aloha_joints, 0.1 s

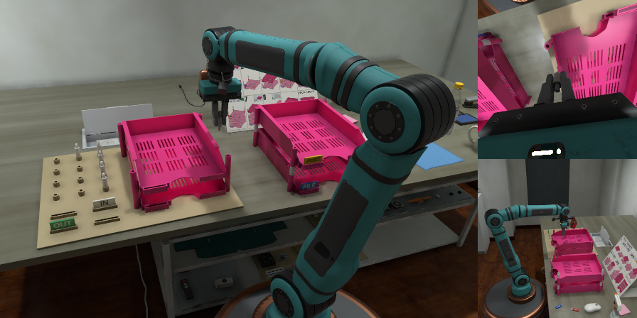R joints -9 -19 115 1 84 17, 459 64 228, 0 1 -100, 14 99 1, 14. Camera -483 514 734, 75 -41 -52, -46 -89 4
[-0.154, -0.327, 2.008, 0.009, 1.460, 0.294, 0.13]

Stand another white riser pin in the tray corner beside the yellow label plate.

[-0.008, -0.405, 2.055, 0.000, 1.494, 0.148, 0.00]
